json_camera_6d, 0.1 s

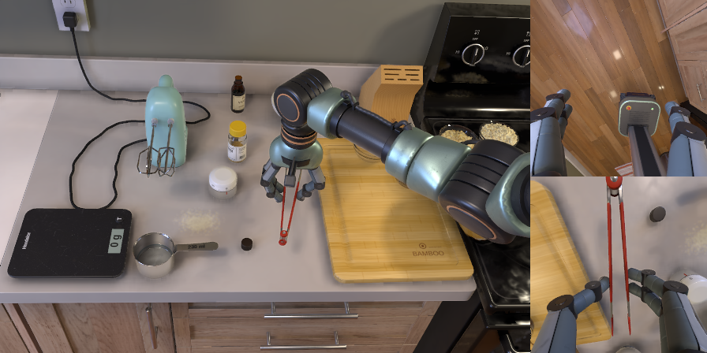R 47 30 1024, -5 64 76, -99 -14 5, 22, tips 0 -19 144, 12 19 146, -12 20 146. L -358 464 520, -6 68 73, 47 -62 63, 126, tips 0 75 145, 12 -74 147, -12 -74 147. Camera 832, 6 -68 -73
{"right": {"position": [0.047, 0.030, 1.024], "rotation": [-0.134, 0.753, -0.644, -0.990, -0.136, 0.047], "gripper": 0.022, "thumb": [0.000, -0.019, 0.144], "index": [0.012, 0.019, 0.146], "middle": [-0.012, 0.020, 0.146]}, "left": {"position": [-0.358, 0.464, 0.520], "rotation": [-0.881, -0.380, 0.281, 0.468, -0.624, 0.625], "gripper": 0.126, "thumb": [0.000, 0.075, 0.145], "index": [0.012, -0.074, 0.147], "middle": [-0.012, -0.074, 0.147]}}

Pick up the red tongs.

{"right": {"position": [0.038, 0.037, 0.989], "rotation": [-0.104, 0.711, -0.695, -0.993, -0.114, 0.031], "gripper": 0.007, "thumb": [0.000, -0.015, 0.143], "index": [0.012, 0.017, 0.145], "middle": [-0.012, 0.016, 0.145]}, "left": {"position": [-0.358, 0.465, 0.520], "rotation": [-0.881, -0.381, 0.280, 0.468, -0.625, 0.624], "gripper": 0.126, "thumb": [0.000, 0.075, 0.145], "index": [0.012, -0.074, 0.147], "middle": [-0.012, -0.074, 0.147]}}
